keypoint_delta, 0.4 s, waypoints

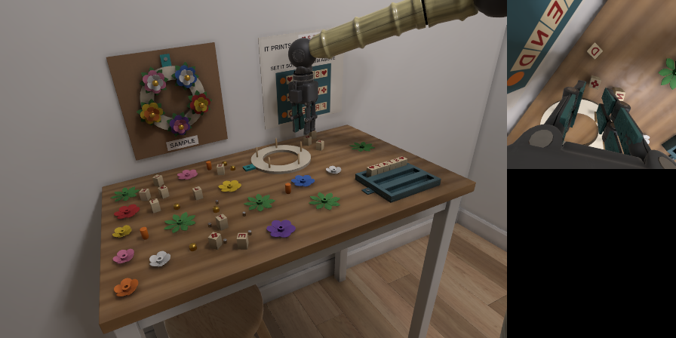R 135 381 1006, 0 100 0, 73 0 -69, 31. Base. Camera 1235, -4 46 89, 100 9 0

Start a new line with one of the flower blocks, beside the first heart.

R501539499500500500500500500 B500500500
